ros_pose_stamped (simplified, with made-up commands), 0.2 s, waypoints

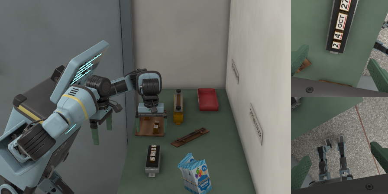R 399 -166 246, 0 0 -100, 0 -100 0, 110. L 517 85 155, 0 0 -100, -97 -24 0, 110. Base. Camera 999 -1322 960, -31 86 -40, 94 33 -3
right_pose: {position: {x: 0.3985, y: -0.1656, z: 0.2456}, orientation: {x: -1.000, y: 0.001, z: 0.000, w: 0.001}}
right_gripper: {position: 0.1100}
left_pose: {position: {x: 0.5167, y: 0.0852, z: 0.1551}, orientation: {x: 0.788, y: -0.616, z: 0.002, w: 0.001}}
left_gripper: {position: 0.1096}
base: {forward: 0.0000, left: 0.0000, turn_left: 0.000}

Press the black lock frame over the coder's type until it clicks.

right_pose: {position: {x: 0.3988, y: -0.1658, z: 0.2455}, orientation: {x: -1.000, y: 0.001, z: 0.000, w: 0.001}}
left_pose: {position: {x: 0.5161, y: 0.0845, z: 0.1625}, orientation: {x: 0.787, y: -0.617, z: 0.000, w: 0.000}}
base: {forward: 0.0000, left: -0.0001, turn_left: 0.000}
